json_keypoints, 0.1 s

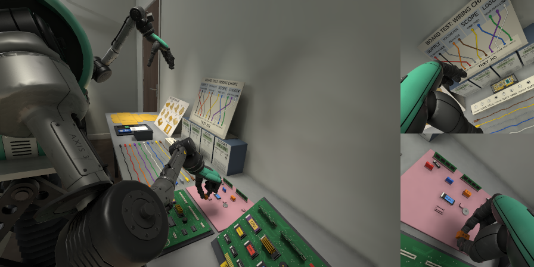R 438 -187 68, 0 -2 -100, 99 -14 0, 0, tips 15 36 124, 16 57 125, 6 44 64, -9 40 57, -22 41 52. L 450 264 498, -1 0 -100, -100 0 1, 96, tips 15 12 123, 21 -106 124, 4 -106 125, -13 -107 122, -28 -104 102. Base. Camera 79 -610 478, 56 77 -31, 82 -57 9
{"right": {"points": [438.6, -184.4, 187.8, 428.6, -185.3, 67.8, 448.4, -188.0, 67.8], "thumb": [15.2, 36.0, 123.9], "index": [16.3, 56.9, 125.1], "middle": [6.2, 44.1, 64.3], "ring": [-9.5, 40.5, 57.3], "little": [-21.5, 40.6, 51.7]}, "left": {"points": [451.0, 264.3, 618.2, 392.4, 264.0, 498.6, 508.4, 264.0, 497.9], "thumb": [15.0, 12.0, 123.1], "index": [21.1, -105.7, 124.2], "middle": [4.0, -106.2, 125.3], "ring": [-12.5, -106.9, 121.5], "little": [-28.1, -104.4, 102.2]}, "base": [0.0, 0.0, 0.000]}

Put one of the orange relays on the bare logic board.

{"right": {"points": [399.4, -212.1, 187.6, 388.6, -213.1, 67.7, 408.4, -215.8, 67.6], "thumb": [16.2, 47.4, 120.2], "index": [18.0, 46.8, 121.4], "middle": [6.2, 44.5, 63.2], "ring": [-10.0, 41.6, 56.3], "little": [-21.2, 40.6, 51.6]}, "left": {"points": [451.0, 264.1, 618.3, 392.5, 263.9, 498.6, 508.5, 264.0, 498.0]}}
